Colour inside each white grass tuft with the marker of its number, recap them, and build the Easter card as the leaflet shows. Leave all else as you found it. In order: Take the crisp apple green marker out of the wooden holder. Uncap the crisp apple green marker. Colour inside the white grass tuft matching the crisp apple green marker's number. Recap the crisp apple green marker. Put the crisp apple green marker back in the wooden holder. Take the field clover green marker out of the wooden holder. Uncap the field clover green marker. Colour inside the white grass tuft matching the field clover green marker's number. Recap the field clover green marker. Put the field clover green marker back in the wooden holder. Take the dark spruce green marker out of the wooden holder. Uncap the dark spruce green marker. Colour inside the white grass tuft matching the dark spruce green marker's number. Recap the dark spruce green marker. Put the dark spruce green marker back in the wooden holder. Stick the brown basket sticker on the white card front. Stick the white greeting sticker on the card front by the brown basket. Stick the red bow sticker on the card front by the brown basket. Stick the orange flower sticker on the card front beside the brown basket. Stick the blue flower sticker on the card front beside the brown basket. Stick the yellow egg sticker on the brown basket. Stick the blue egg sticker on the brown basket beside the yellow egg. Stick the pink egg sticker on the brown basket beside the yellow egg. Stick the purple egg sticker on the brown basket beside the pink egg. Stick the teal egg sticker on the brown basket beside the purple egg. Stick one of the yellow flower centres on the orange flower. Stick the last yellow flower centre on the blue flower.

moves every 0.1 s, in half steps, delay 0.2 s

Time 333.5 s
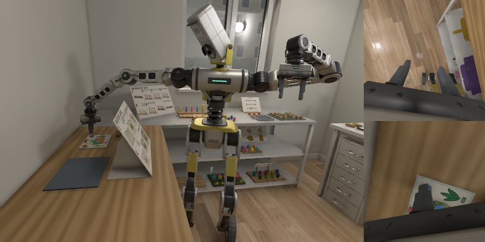C517 R354616555487598516576500565011e422522547 L605531439489594468406500533059e672506485

R509434435500500500520
R511436425
R512442416
R512450416
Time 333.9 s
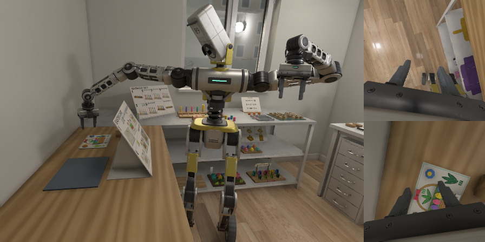C517 R356602543487598516576500565060e424514553 L605531439489594468406500533059e672506485

R511458425
R511468442
R507478462
R503490482
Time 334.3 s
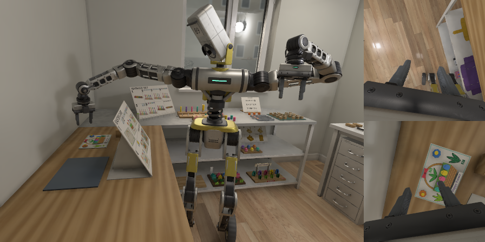C517 R359592526487598516576500565060e424513552 L605531439489594468406500533059e672506485

hold
R501502498
hold
hold
